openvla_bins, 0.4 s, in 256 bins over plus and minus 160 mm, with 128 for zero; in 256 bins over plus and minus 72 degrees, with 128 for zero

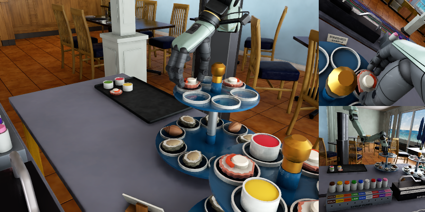R 90 -81 800, -1 90 43, -88 20 -44, 52, tips 20 19 149, 31 91 150, 9 90 150, -13 52 67. Base. Camera 517, 1 -90 -43

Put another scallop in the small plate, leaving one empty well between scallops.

128 130 130 128 128 128 121 128 117 129 129 134 128 128 133 129 128 128 128 128 128 128
